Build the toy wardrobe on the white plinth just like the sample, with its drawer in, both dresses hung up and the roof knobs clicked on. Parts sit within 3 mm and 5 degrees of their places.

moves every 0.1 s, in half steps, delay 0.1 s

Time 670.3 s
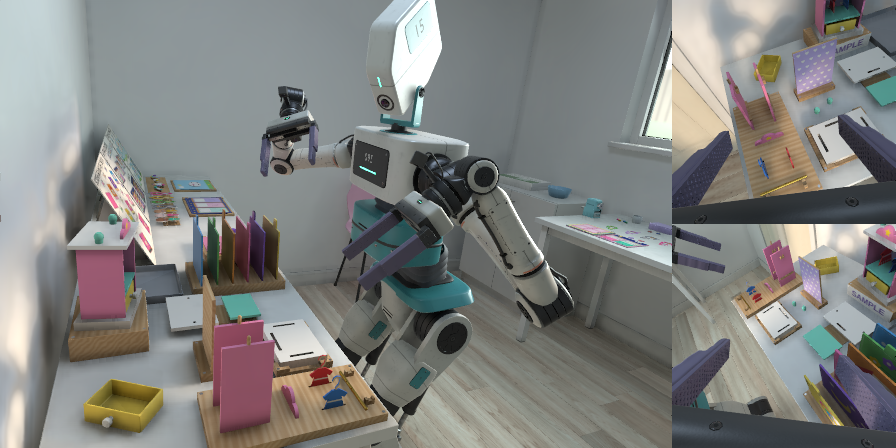C516 R476550549506564423409535522128e463562652 L518572437427567486483502599128e613586453

hold
R500486500
R500464500
R500440500
R500424500
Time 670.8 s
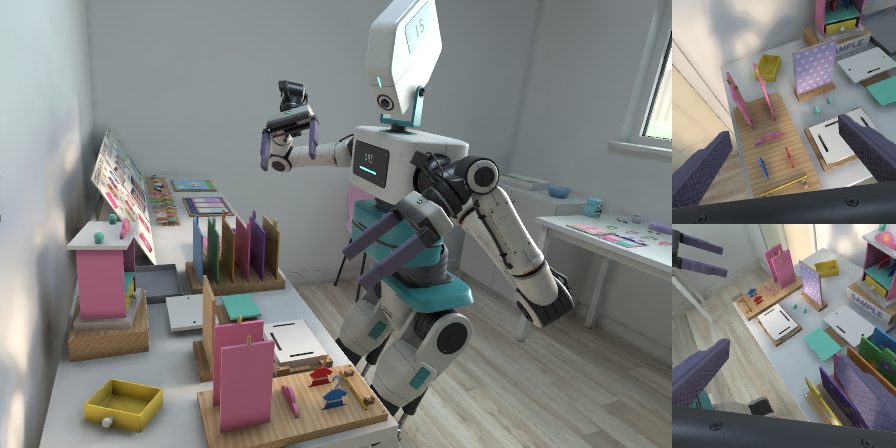C516 R476545549506564423409535522128e462559650 L518572437427567486483502599128e613586453

R500428500
R501444498
R501468498
R500488500
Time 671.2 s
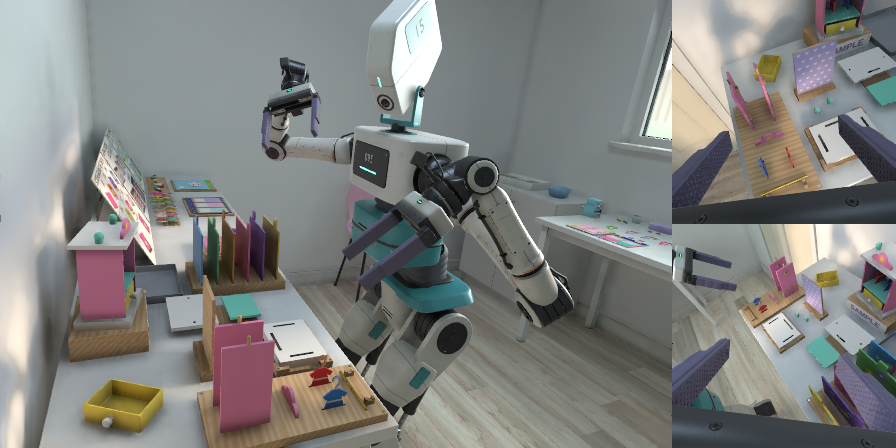C516 R476532549506564424409535522128e457548644 L518572437427567486483502599128e613586453

hold
hold
hold
B498500503
B494500512
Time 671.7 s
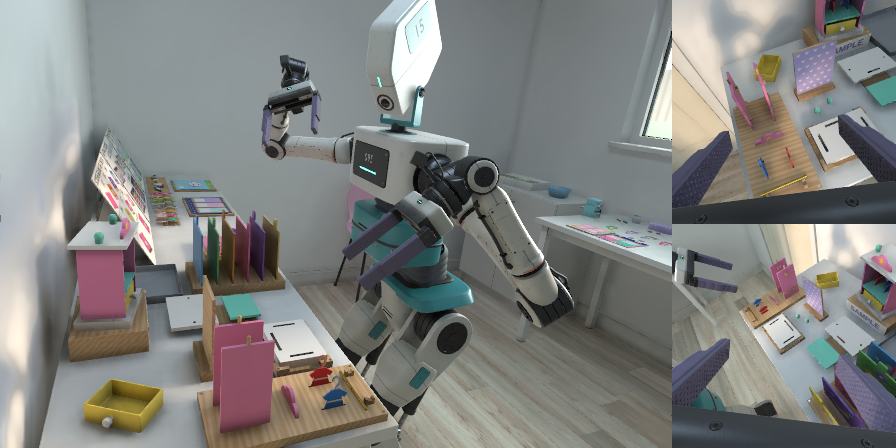C516 R476530549506564424409535522128e457547643 L518572437427567486483502599128e613586453

B488500523
L503500500 B481499535
B475499545
R503498500 L504498501 B471499554
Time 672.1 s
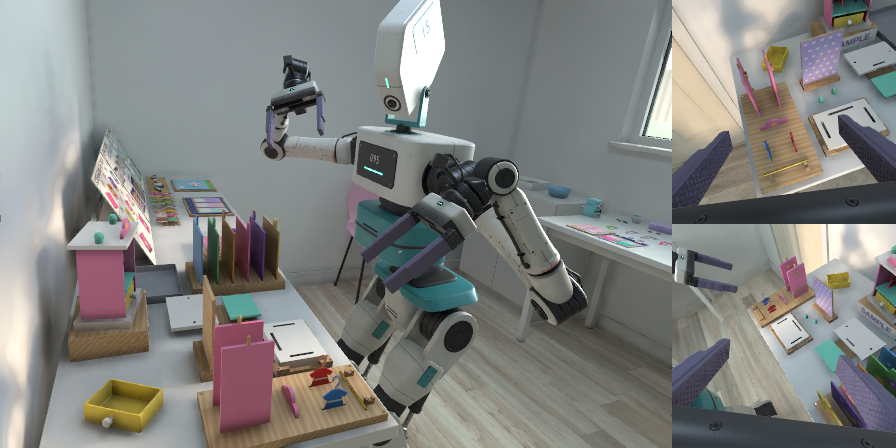C516 R481530545511564424408535516128e457547638 L531572436428567481477502597128e625586458

B467498562
R501500498 L501500498 B463498569
B461497573
B460497575
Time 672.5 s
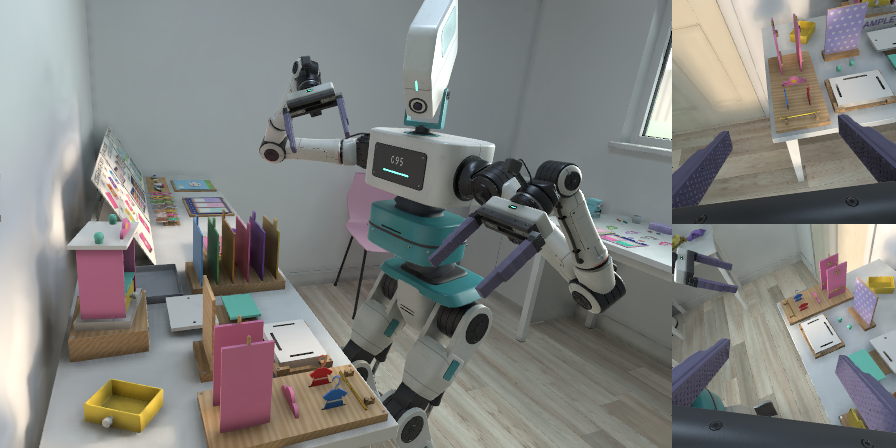C516 R500530537525564428406535499128e458547623 L568572439433567468459502591128e657586478

B459497577
B459497576
L502500501 B461497573
B464498569
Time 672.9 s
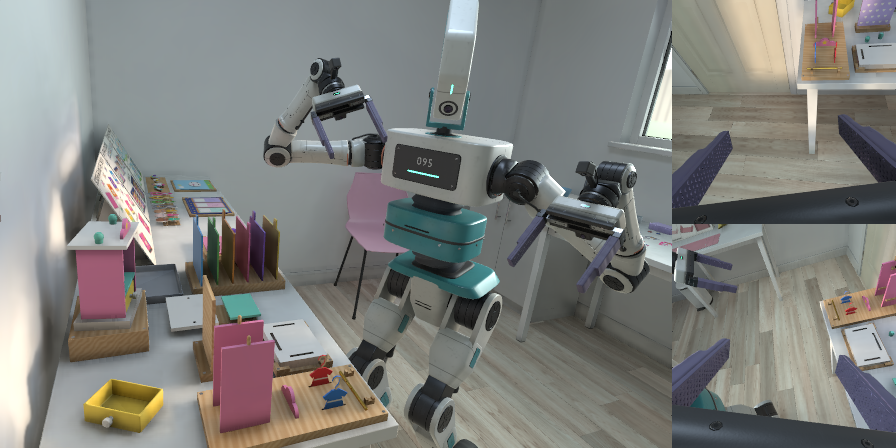C516 R524530531541564435409535477128e463547605 L614572452442567453439502579128e690586511

B467498563
L498500499 B470498556
B475499547
B481499536
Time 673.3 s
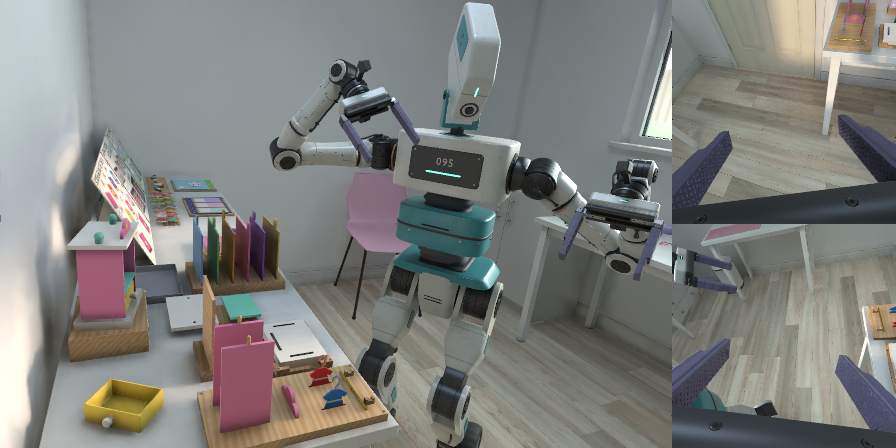C516 R542530531552564444415535461128e470547592 L645572469451567444426502567128e711586544

L497502497 B487500525
B493500514
R497500500 L497500497 B498500503
B500500491
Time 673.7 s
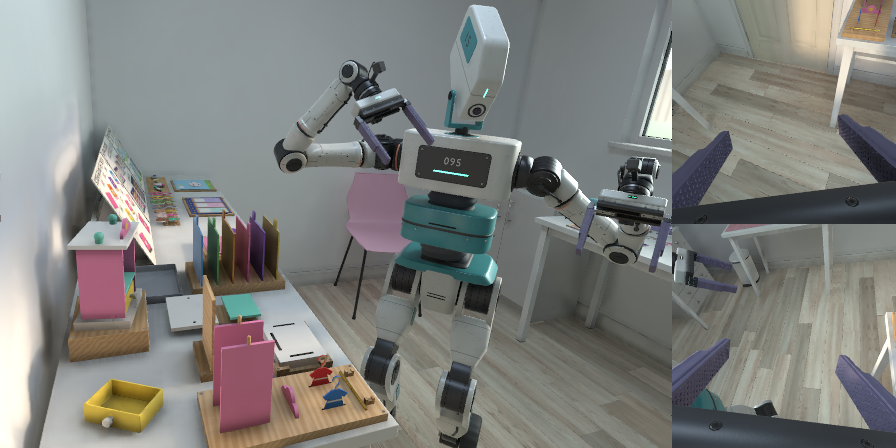C516 R553530533557564449419535453128e474547586 L661572481457566439420502559128e718586558

B500500479
B500500468
R499500502 L499500502 B500500458
B500500449
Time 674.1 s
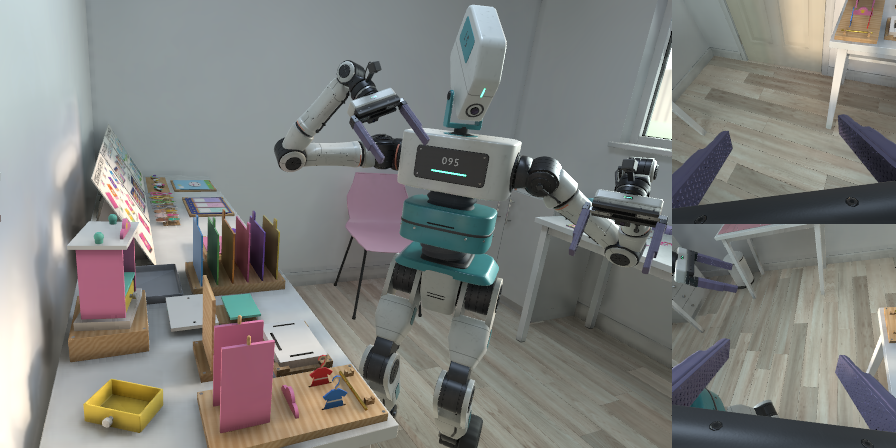C516 R549530536554564446417535457128e473547594 L654572477454567442423502564128e716586552

L497500500 B499500441
B499500434
B500500429
B500500425
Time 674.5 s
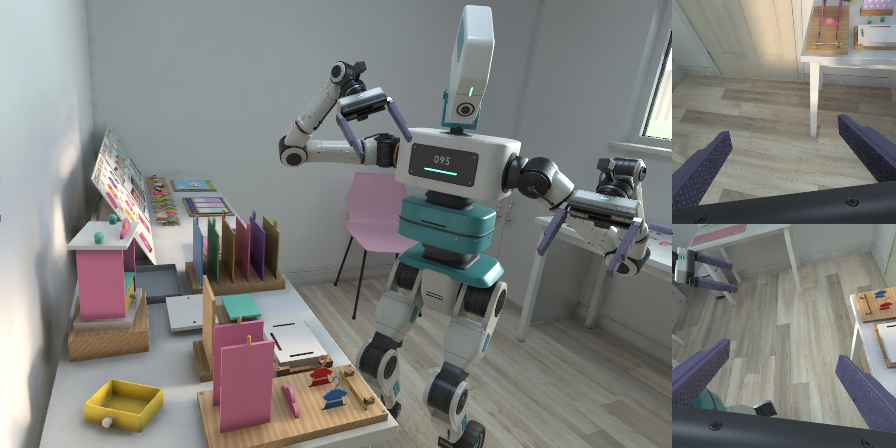C516 R539530545546564438411535470128e473547618 L634572472445567449434502575128e705585533

B500500423
R499500502 L500500500 B500500423
B500500425
R500500500 B500500428
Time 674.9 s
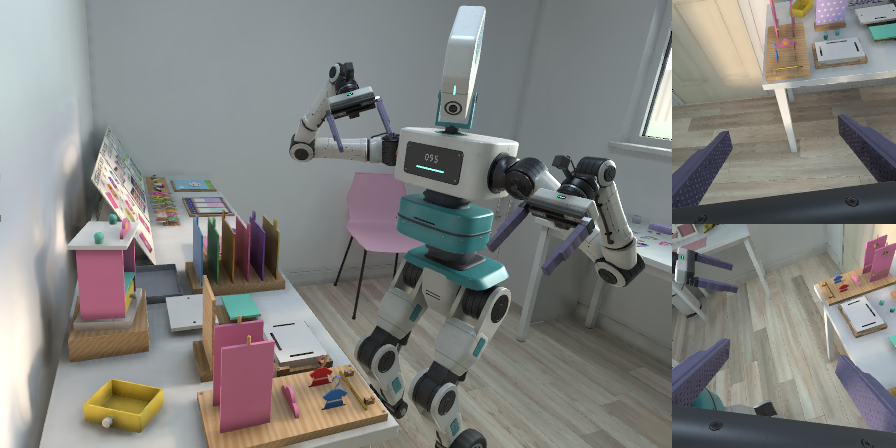C516 R526530564528564429406535494128e480547648 L598572469434567465455502589128e685585511

B500500432
B500500438
B500500446
B500500455
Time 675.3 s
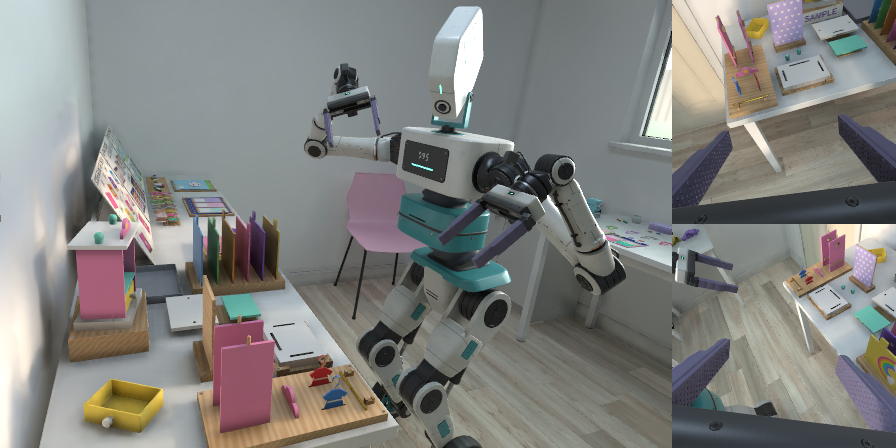C516 R519530582513564424407535514128e492547674 L570572473428567480475502597128e664585497

L503500500 B500500464
B500500475
R500500497 B500500487
L501500498
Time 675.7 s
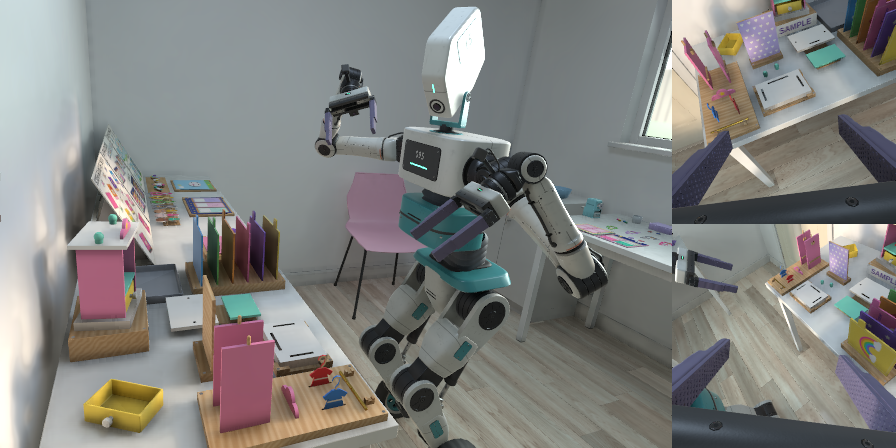C516 R517530592504564423409535524128e501547686 L556572478427567488486502599128e652586491

hold
hold
hold
L481508494500498500500
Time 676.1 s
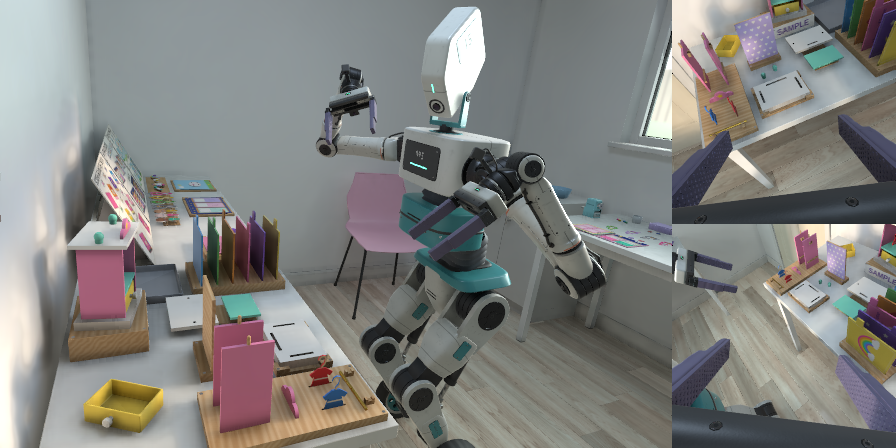C516 R517530592503564423410535525128e501547686 L555572478426567488487502599128e651586491

L458518487500496503500
L436526481500496503500
L423532478499494504500
L415534476499492504500
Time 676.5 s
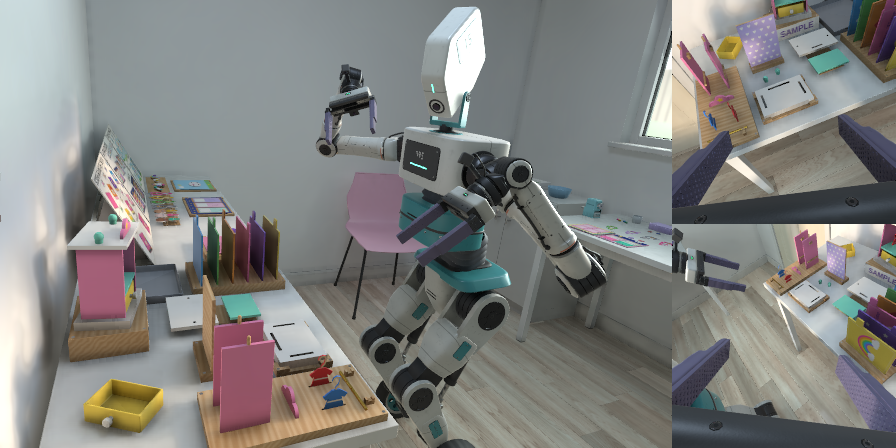C516 R517530592503564423410535525128e501547686 L547575476426566487484502599128e650584488

L410534475500492506500
L410536475500492506500
L412534476499492507500e468446458
L422530480499494507500e468442461
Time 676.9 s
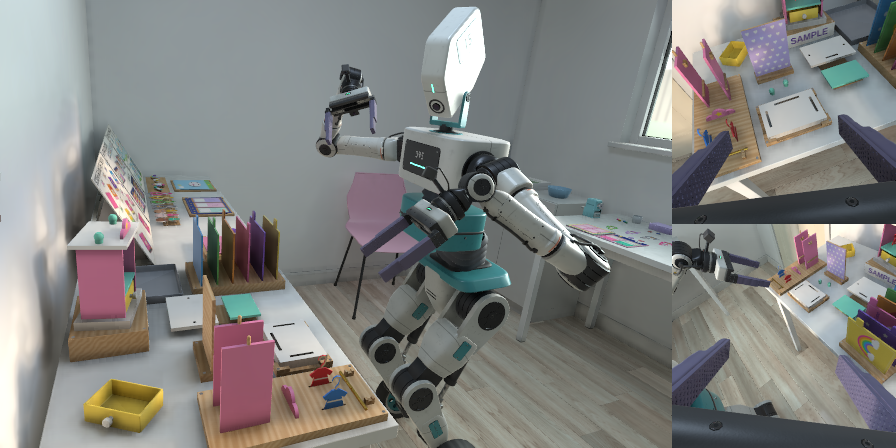C516 R517530592503564423410535525128e501547686 L527583470425564483479502598128e644575480

L432526483499494504500e469432462
L438524483499494504500e464426466
L448520481499496504500e463464478
L455518482500496503500e457526494
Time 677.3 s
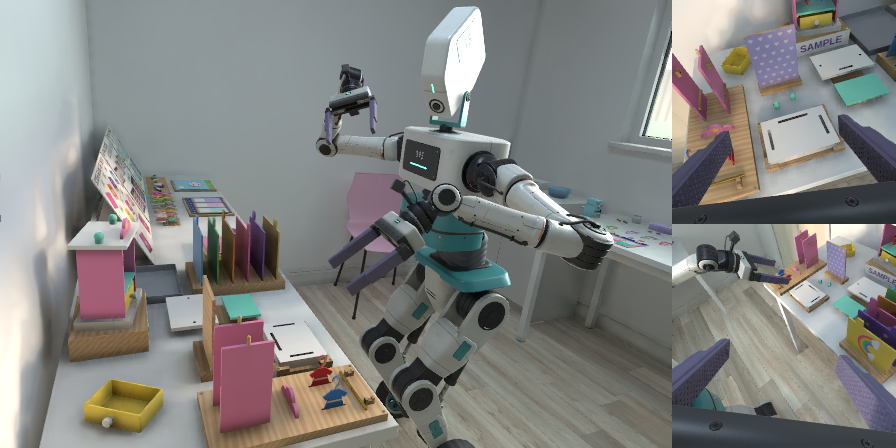C516 R517530592503564423410535525128e501547686 L512590466425562479474502597128e636560471

L455518487502496504500
L450520488499496504500
L434526482499494504500
L419532477499494504500
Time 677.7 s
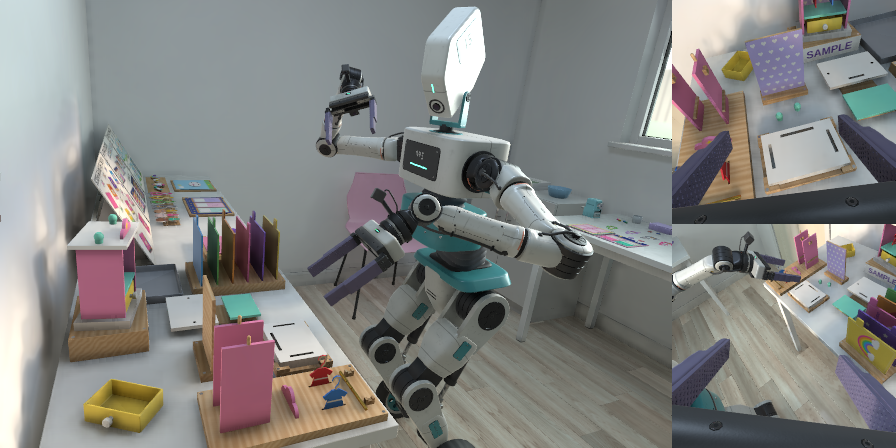C516 R517530592503564423410535525128e501547686 L502594463424560476471501596128e626569471

L412536476499492504500
L412536476499492504500
L413536474499492504500
L415536473499492504500
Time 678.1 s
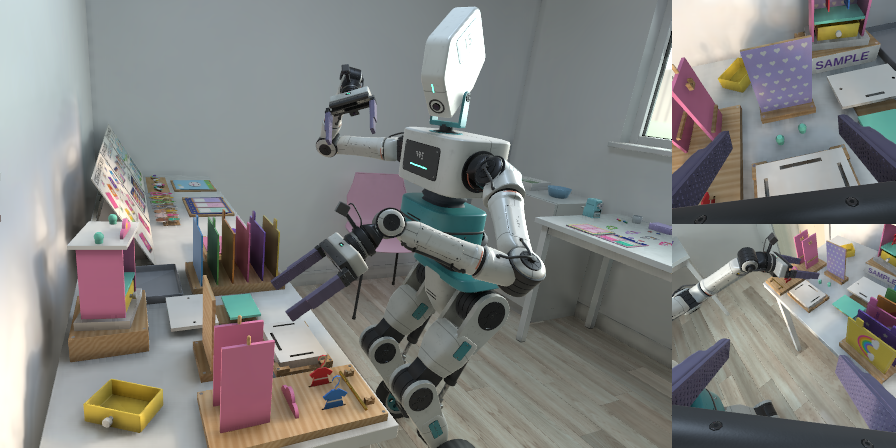C516 R517530592503564423410535525128e501547686 L483602458424558472466501594128e607582477

L416534474498492506500
L425532477498492506500
L444524482499494504500
L464514487500496503500
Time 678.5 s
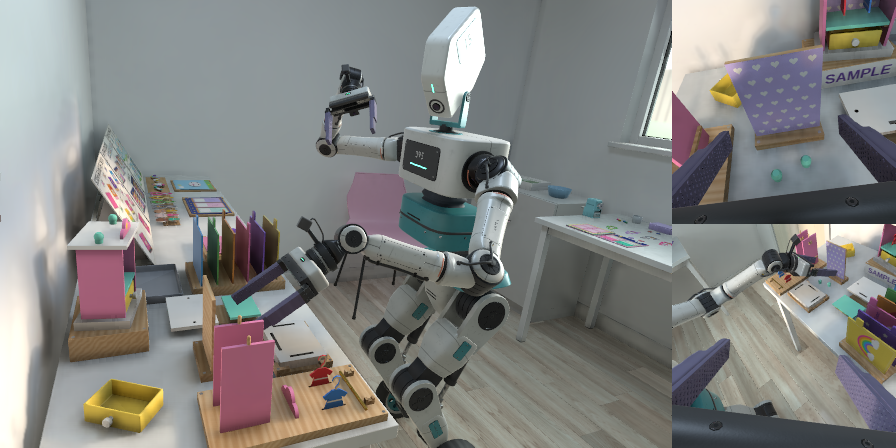C516 R517530592503564423410535525128e501547686 L464609453424556468461501592128e589586484

L484506491
hold
hold
hold
hold
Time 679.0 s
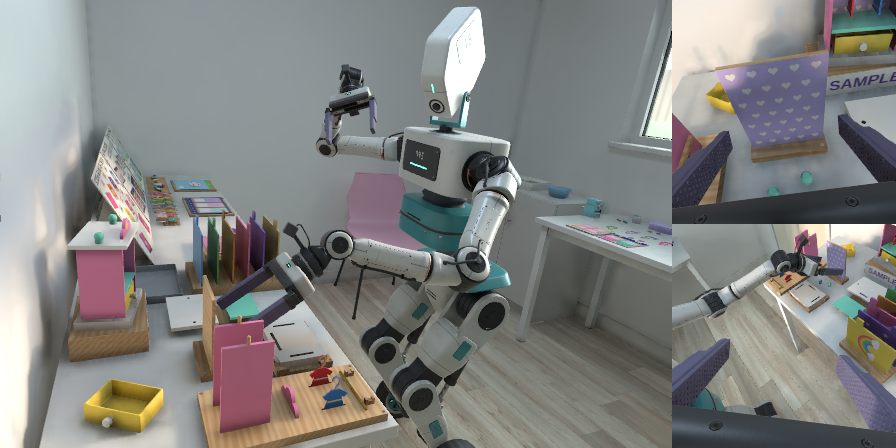C516 R517530592503564423410535525128e501547686 L459611451424555466460500592128e584586487

hold
L501502498
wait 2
L498500499
L487508494
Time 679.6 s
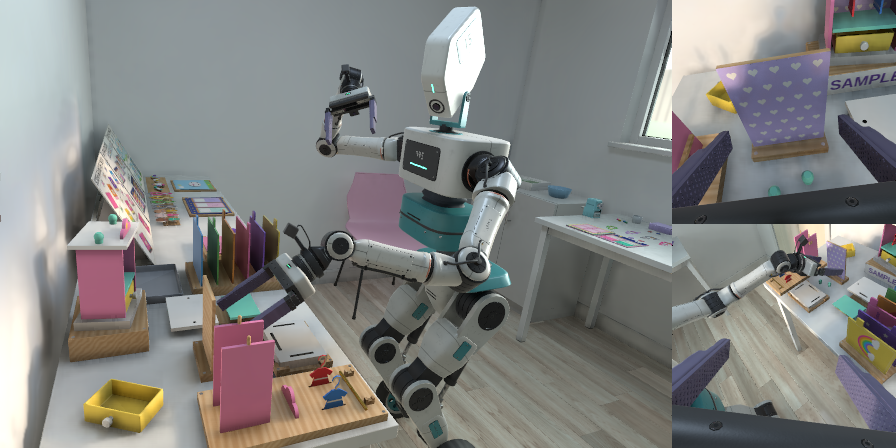C516 R517530592503564423410535525128e501547686 L460611451424555466460500591128e584586486

L472516489499500502500
L467524487
L465526485
L471522488
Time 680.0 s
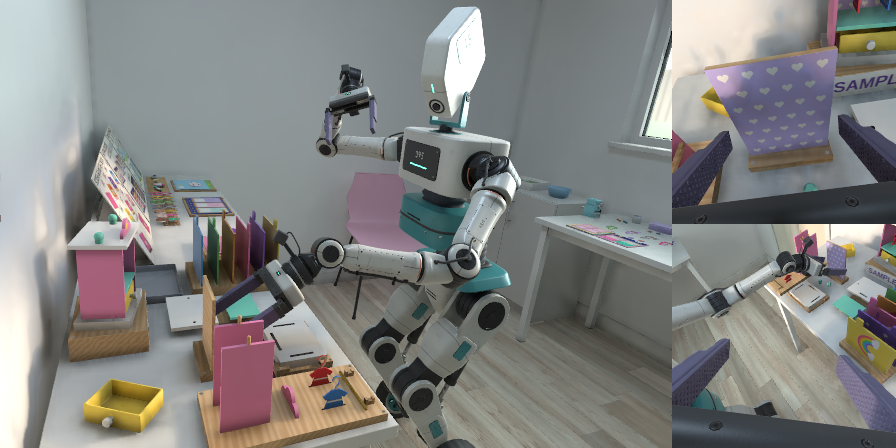C516 R517530592503564423410535525128e501547686 L455615449423554466460500592128e579586489

L477516490
L481512491
L485512492
hold
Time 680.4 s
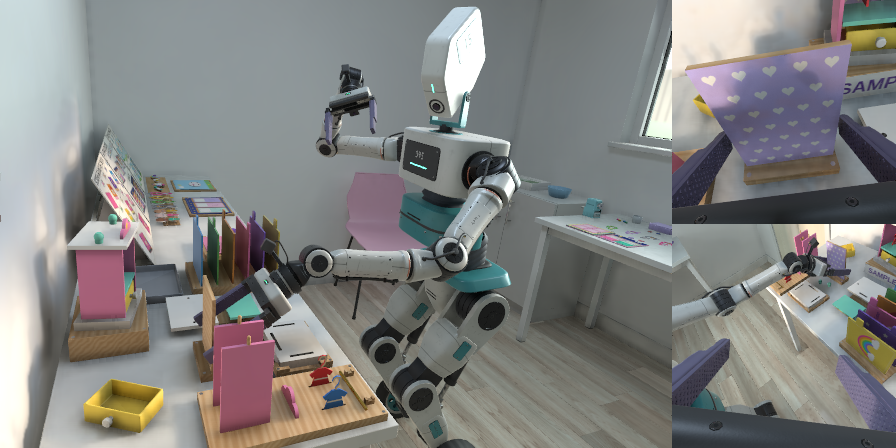C516 R517530592503564423410535525128e501547686 L449619446423554466460500592128e573583492

L498502499
hold
L500500500500500500470
hold
hold
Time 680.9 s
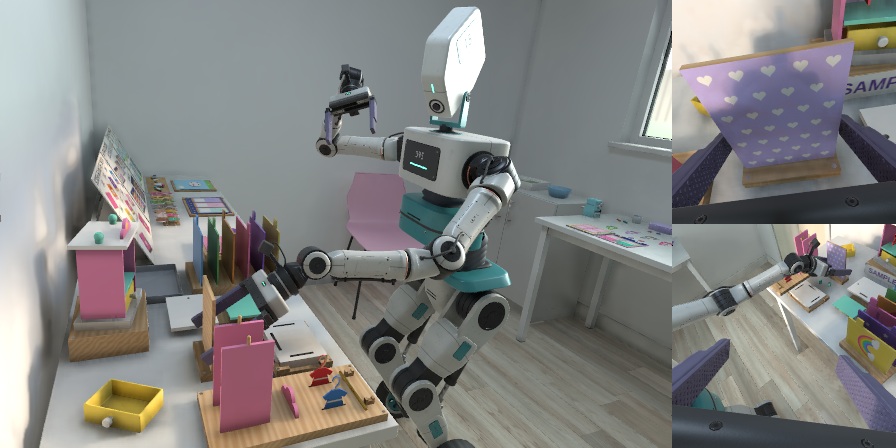C516 R517530592503564423410535525128e501547686 L448620446423554466460500592128e571583492

hold
hold
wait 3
L500486500
L500470500
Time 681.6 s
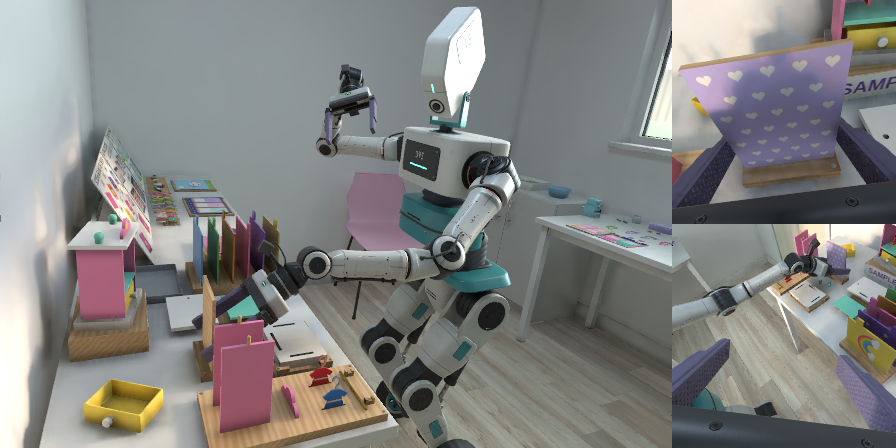C516 R517530592503564423410535525128e501547686 L448620446423554466460500592111e571583492

L503460500
L509458502
L529466512
L554478523
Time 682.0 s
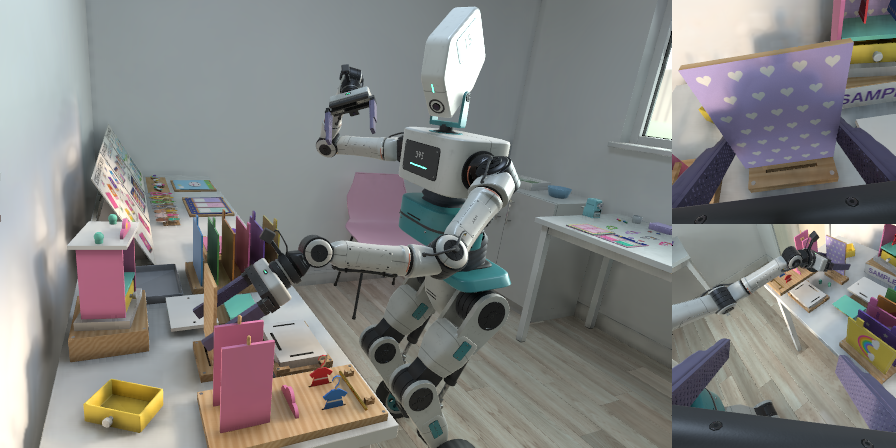C516 R517530592503564423410535525128e501547686 L449613446423554466460500591111e573581490

L574488533502500501500
L588492540
L591500542
L585508540
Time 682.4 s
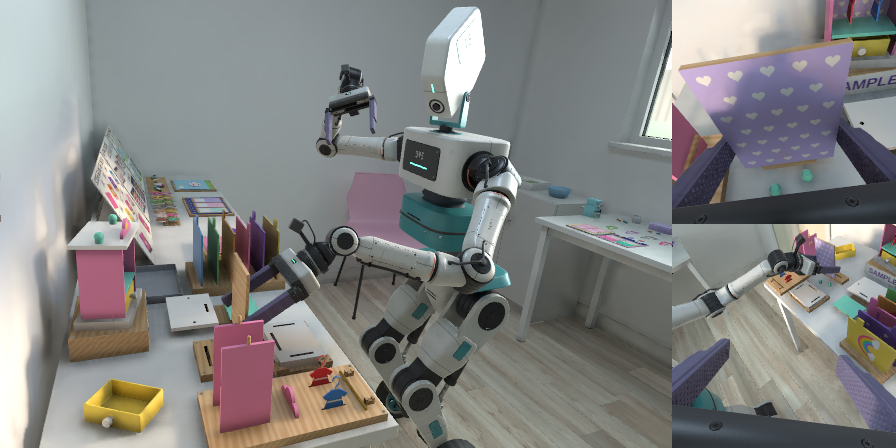C516 R517530592504564423410535525128e501547686 L464608453423554466459500591111e589587485

L564514530
L544514520
L523510510
hold
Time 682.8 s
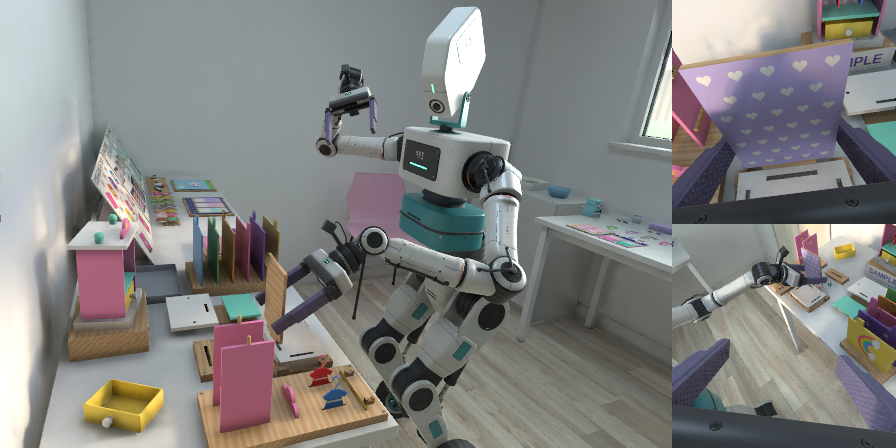C516 R517530592504564423410535525128e501547686 L479610459423554466459500591111e604590482

hold
hold
L500508500498500499500
L499516502
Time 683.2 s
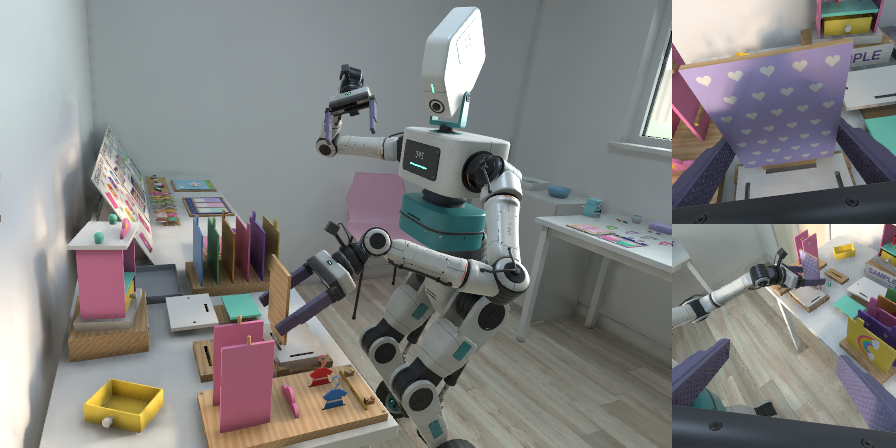C516 R517530592503564423410535525128e501547686 L480611460423554466459500591111e605590482

L499520502
L500520500
L500520500
L500520500
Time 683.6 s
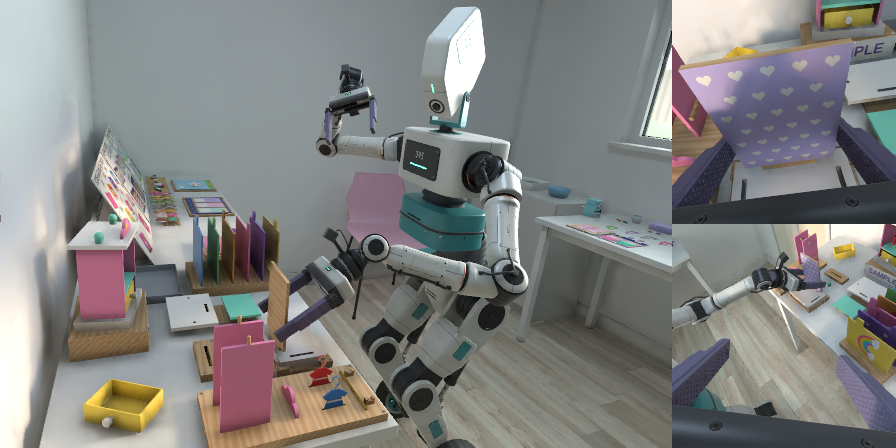C516 R517530592503564423410535525128e501547686 L479615460423554466459500591111e605591483

L500512500
hold
hold
L500502500500500500516
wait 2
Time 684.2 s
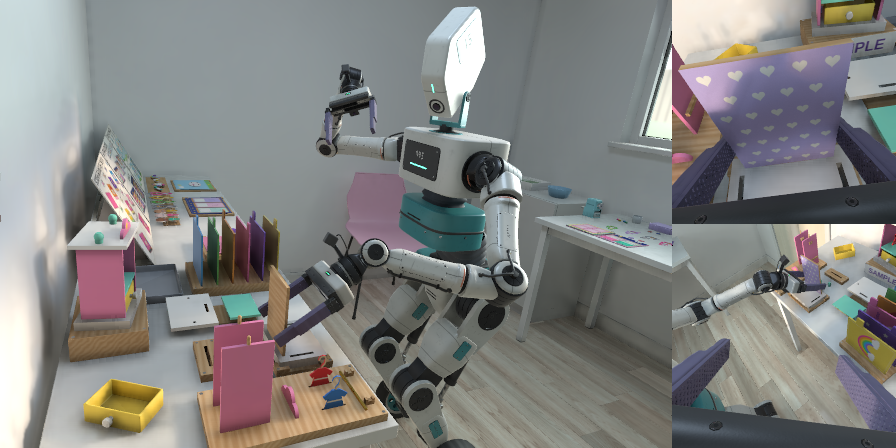C516 R517530592503564423410535525128e501547686 L479617460423554466460500591111e606592484

hold
hold
hold
hold
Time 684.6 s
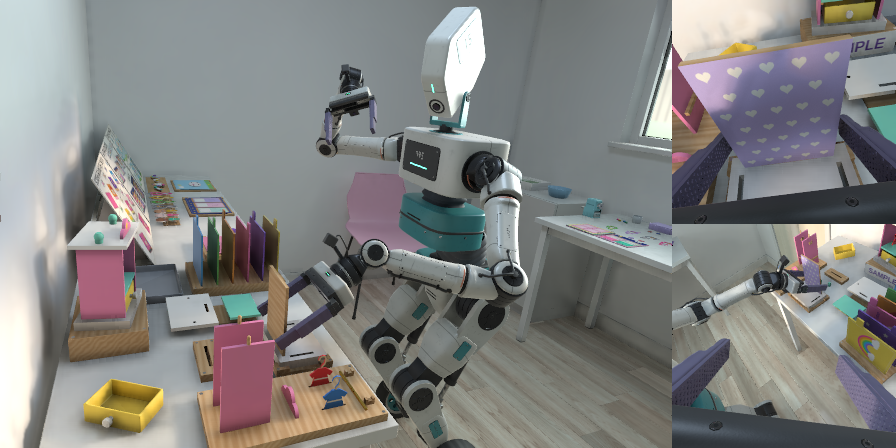C516 R517530592503564423410535525128e501547686 L479617460423554466460500591127e606592484

hold
hold
hold
hold
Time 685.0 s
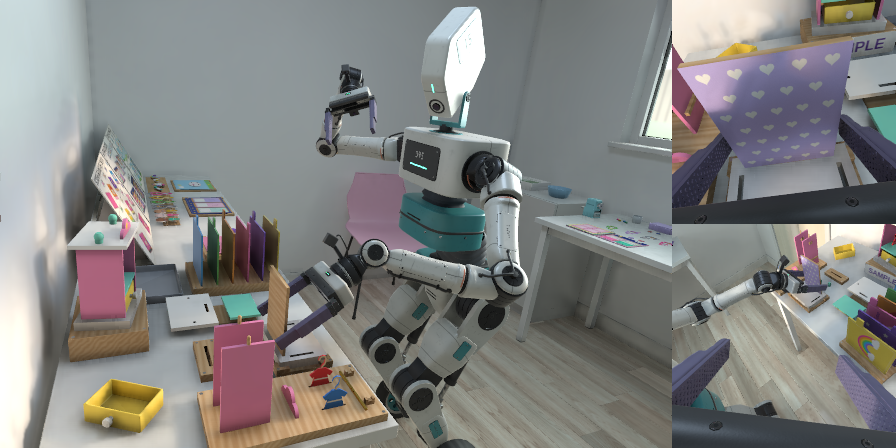C516 R517530592503564423410535525128e501547686 L479617460423554466460500591127e606592484

L500498500
hold
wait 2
L516488509
L534476516500500500460
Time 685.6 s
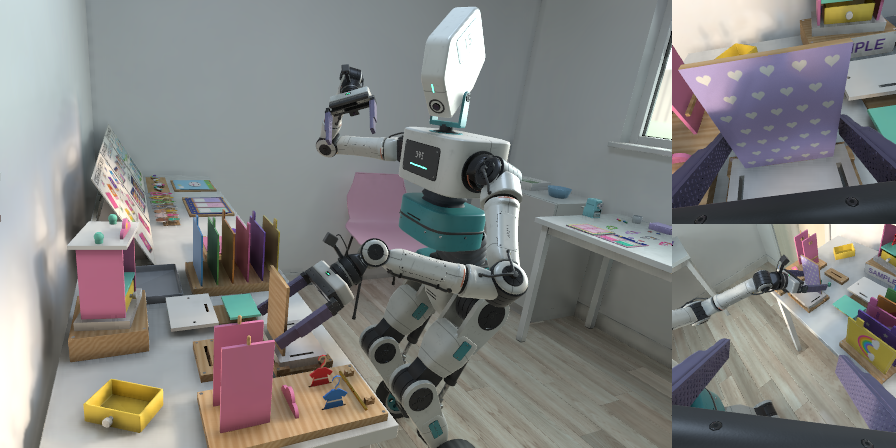C516 R517530592503564423410535525128e501547686 L479617460423554466460500591127e606592484

L545470515500500500460
L547468507500500500460
L552470487
L556468461501500498500e557446468
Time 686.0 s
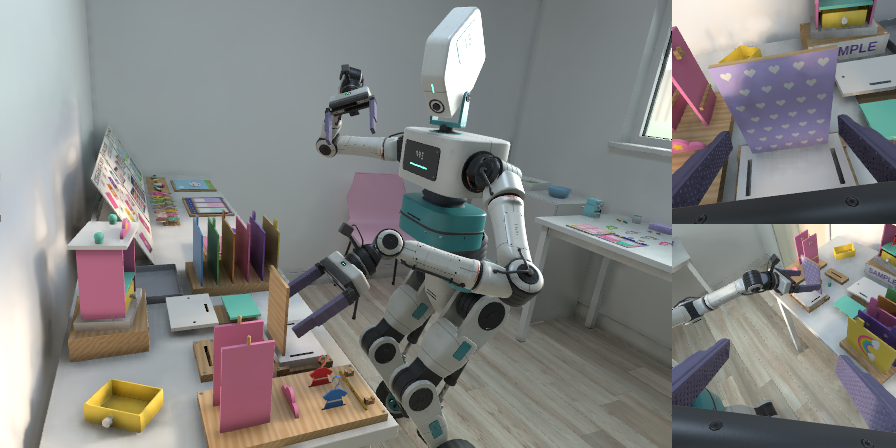C516 R517530592503564423410535525128e501547686 L488611463423554466459500591127e614589481

L557466441501500498460e560428462
L554466430501500498460e556422467
L536470423501500498460e537434476
L516474418501500498475
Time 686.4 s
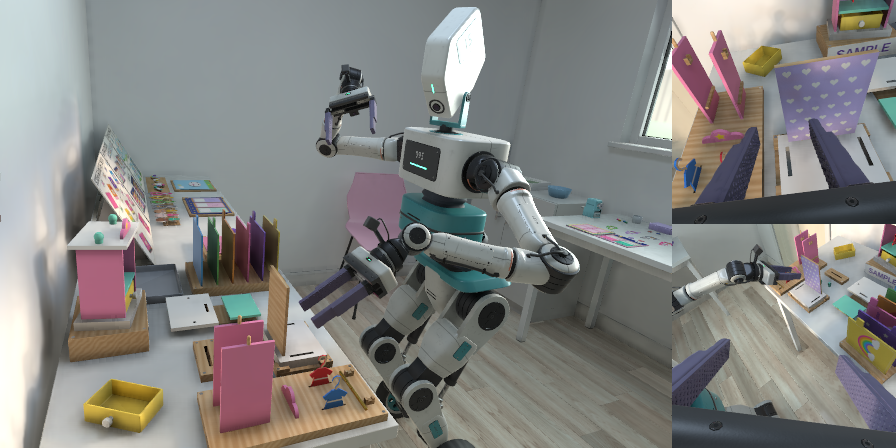C516 R517530592503564423410535525128e501547686 L501604451424555466459500591050e627575474

L488486417
L465494419
L444504427
L436508439498500499500
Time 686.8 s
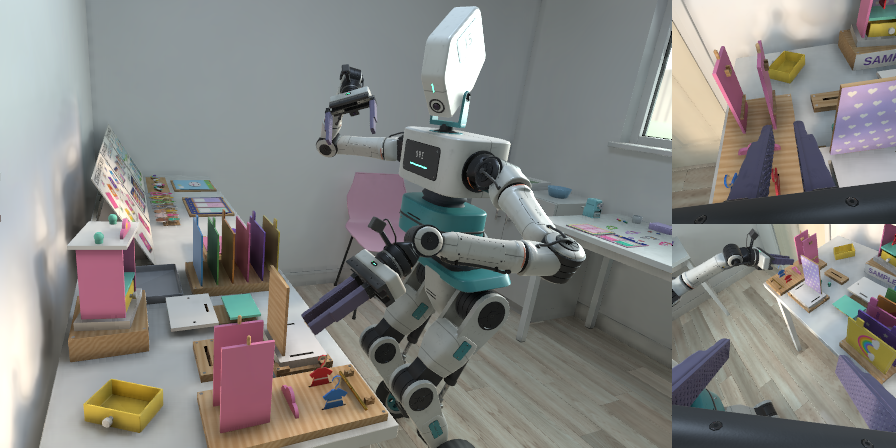C516 R517530592503564423410535525128e501547686 L500600435424555467459499591025e623571472

L443510458
L460508476
L480504490
L491502498
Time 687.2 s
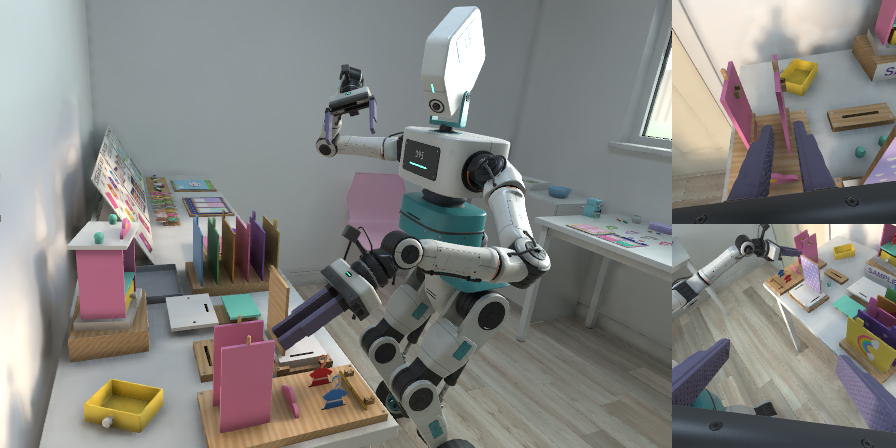C516 R517530592503564423410535525128e501547686 L488602423424556467460500592025e608575473

hold
hold
hold
hold
L484512494
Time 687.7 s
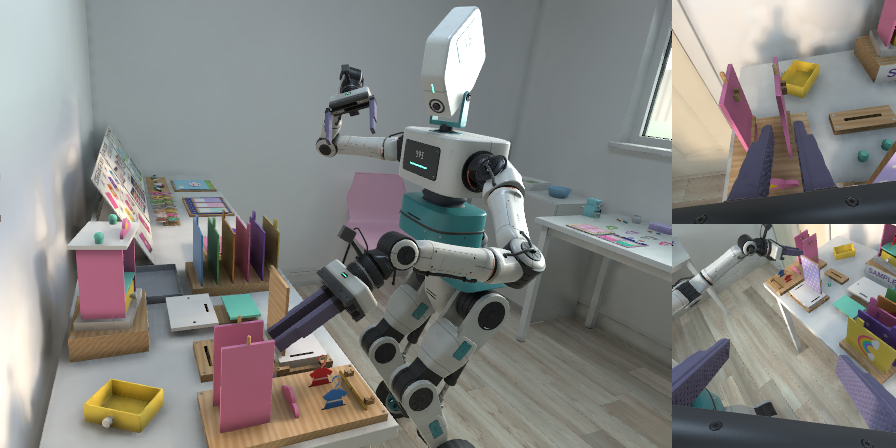C516 R517530592503564423410535525128e501547686 L486602422424556466460500591025e606576474

L465524485
L453530480
L450532478
L458526482
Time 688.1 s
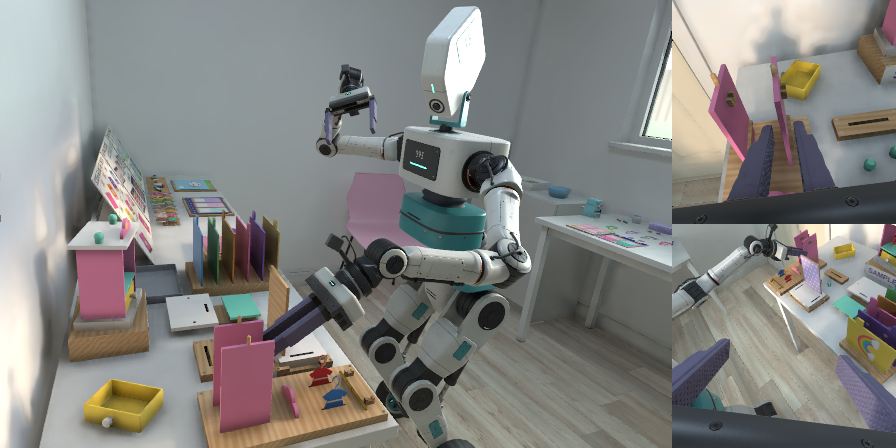C516 R517530592503564423410535525128e501547686 L481605420424556467460500592025e598577476

L467520487
L475516486500498500500
L480514490
L488508495
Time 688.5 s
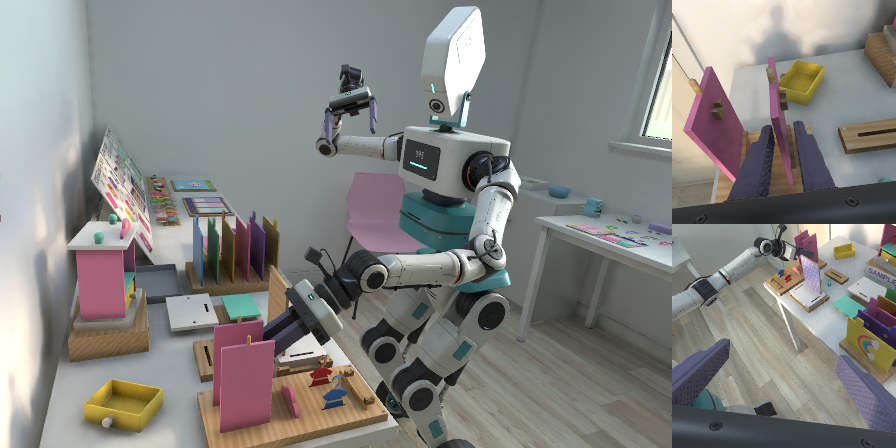C516 R517530592503564423410535525128e501547686 L472611416424556466459500591025e587576479

L497502497500500500500
hold
L500500500500500500475
hold
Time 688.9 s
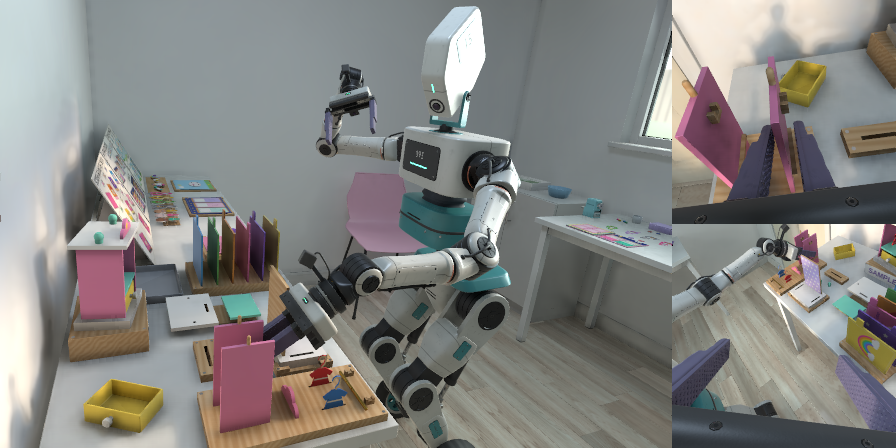C516 R517530592503564423410535525128e501547686 L471612416424556466459500591025e584576480

hold
hold
hold
hold
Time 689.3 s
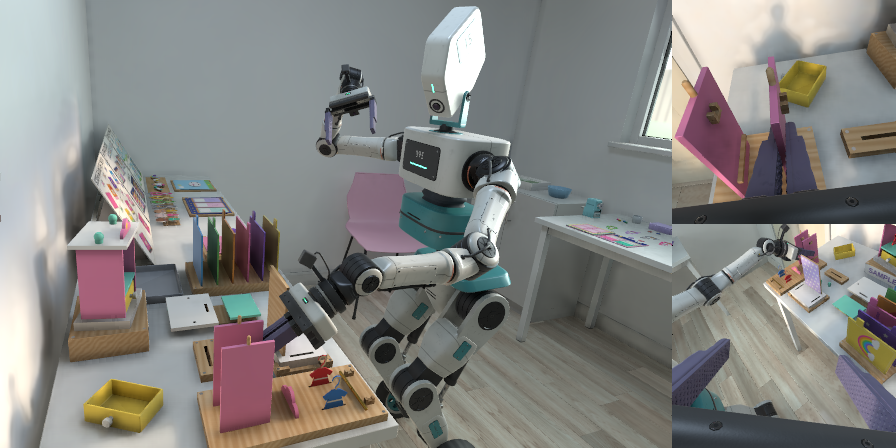C516 R517530592503564423410535525128e501547686 L471612416424556466459500591005e584576480

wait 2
L500486500
L500470500
L503454503
L511448509
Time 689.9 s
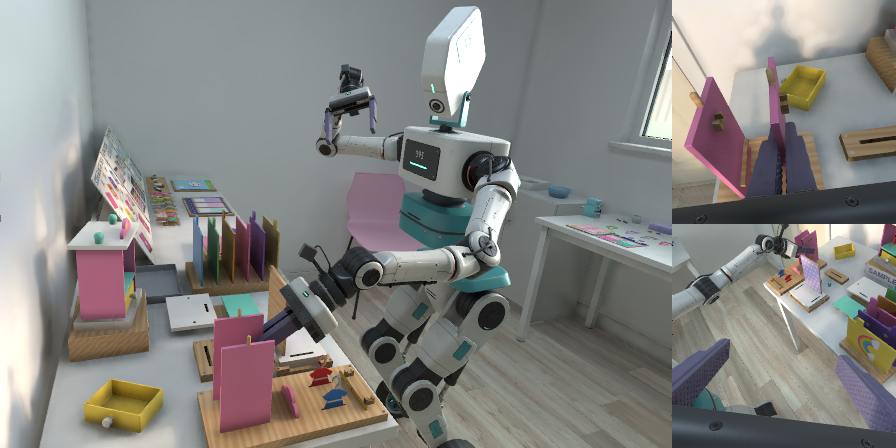C516 R517530592503564423410535525128e501547686 L471609416424556466459500591005e585575479

L523442525
L535442542
L546456557
L552476565
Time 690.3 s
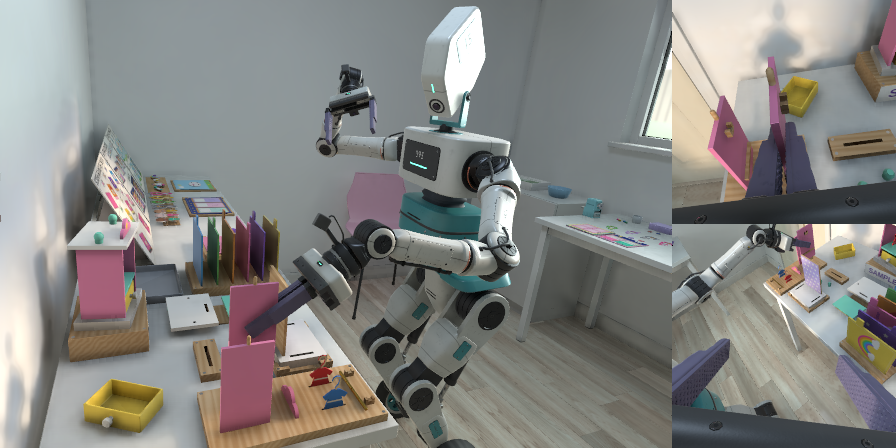C516 R517530592503564423410535525128e501547686 L475597421424556466459500591005e593574475

L557500569
L560522571
L558534570e578506499
L552536565
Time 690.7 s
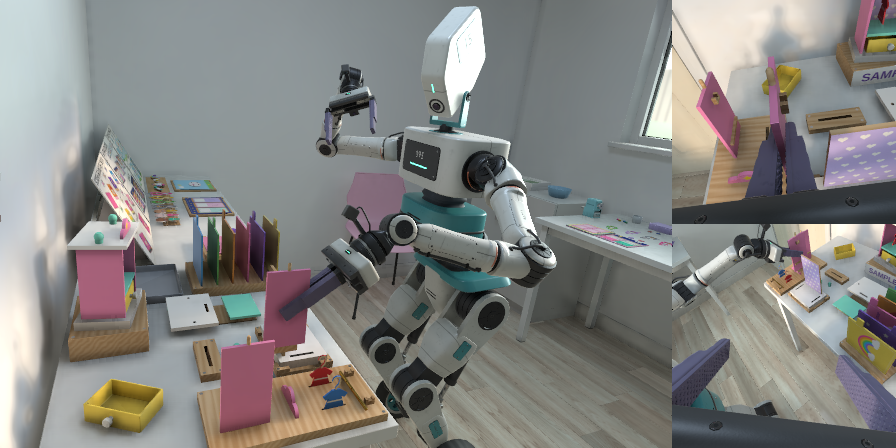C516 R517530592504564423410535525128e501547686 L490597438424556466459500591005e611574473

L540530548
L528518532
L514510518
hold
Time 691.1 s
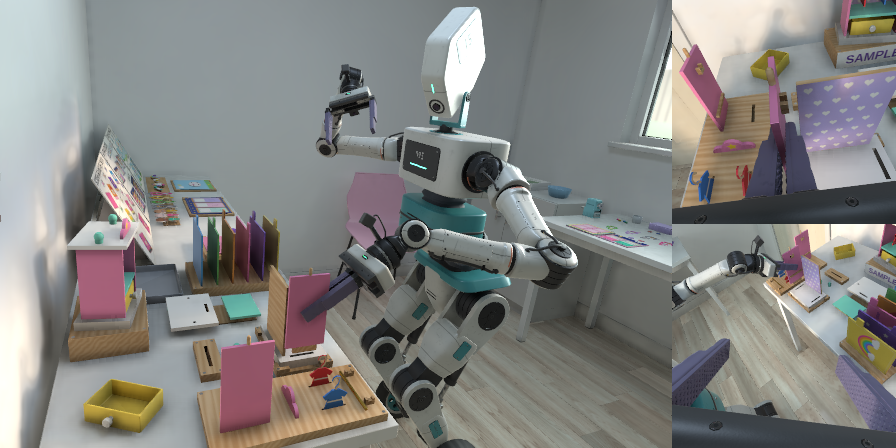C516 R517530592503564423410535525128e501547686 L497602447424556466459500591005e623574473

hold
hold
hold
L495504512
L490508520
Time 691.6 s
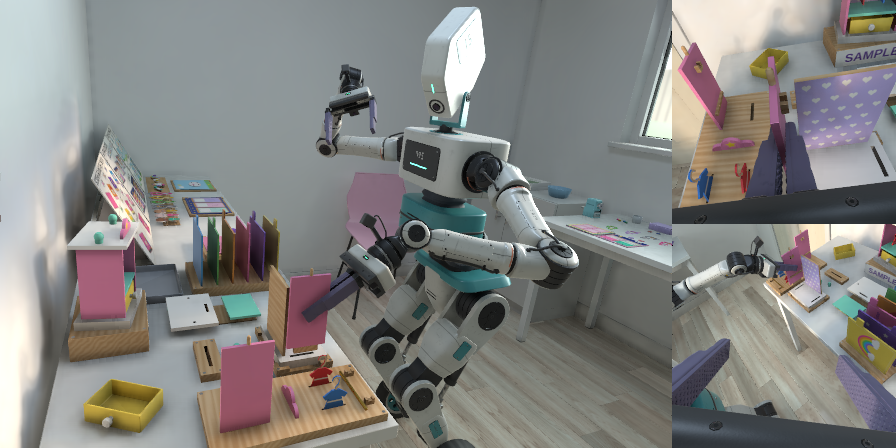C516 R517530592503564423410535525128e501547686 L497602447424556466459500591005e623574473

L493512517499498502500
L496514510
L498516506
L499516502
